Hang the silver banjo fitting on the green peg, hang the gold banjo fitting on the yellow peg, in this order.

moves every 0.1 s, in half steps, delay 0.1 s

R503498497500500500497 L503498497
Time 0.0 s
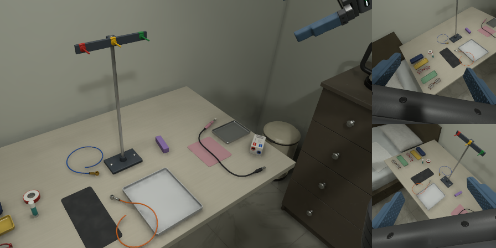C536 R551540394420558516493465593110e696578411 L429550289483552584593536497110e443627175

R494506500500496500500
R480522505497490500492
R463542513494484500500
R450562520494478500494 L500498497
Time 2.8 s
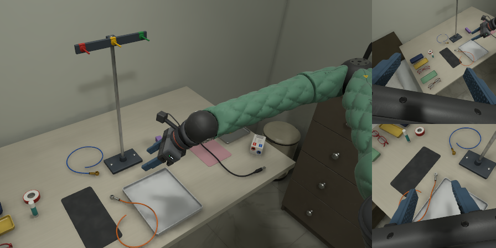C536 R476661416430570513513494599060e634599450 L429550289483552584593536497110e443627175

R442586509497522497500
R439584509496520498500
R438580510496516498500
R438570510496514498500
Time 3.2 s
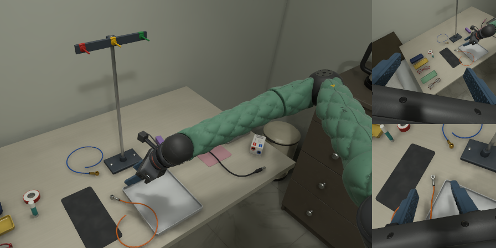C536 R463681419435573521528497596057e615611454 L429550289483552584593536497110e443627175

R442556509496510498500
R452542505497506500500
R466528505499504499500
R477518502e463516499
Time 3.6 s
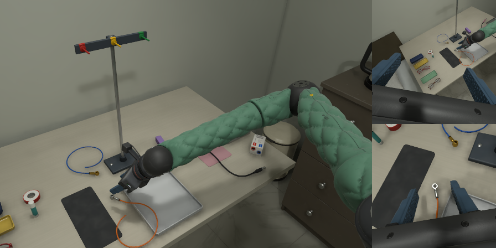C536 R451693421437574523534500594057e601621454 L429551289483552584593536497110e443627175

R487506501e470510498
hold
R503498497
hold
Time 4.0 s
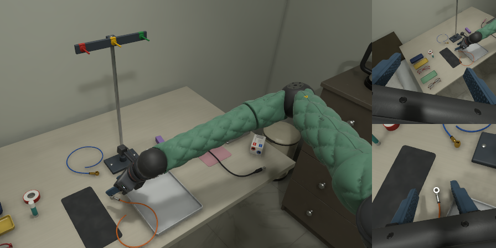C536 R449695421437574523535500594057e597623454 L429550288483552584593536497110e443627175

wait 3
R503494497
hold
R503494497
hold
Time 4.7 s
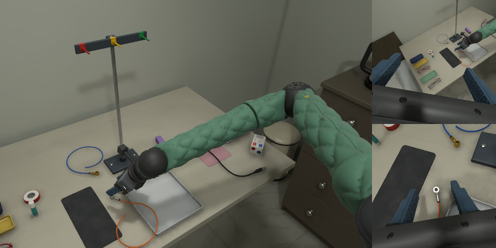C536 R449695421437574523535500594057e597623454 L429550289483552584593536497110e443627175

hold
R493512498500500500489
R486530503499500501477
R480540505
R481542507501500501496
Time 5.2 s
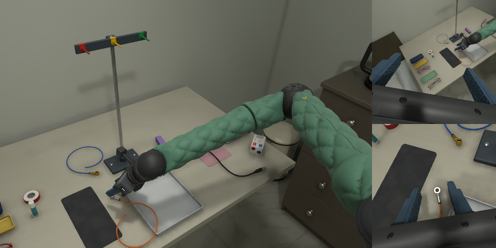C536 R447698421437574523535500594035e596624453 L429550288483552584593536497110e443627175

R487540501
R496534498
R500520500
R501512499
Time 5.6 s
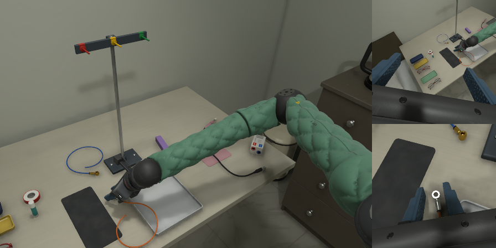C536 R444707422437574523535500594031e592629453 L429550289483552584593536497110e443627175

R503504497
hold
hold
R500496497500500500468
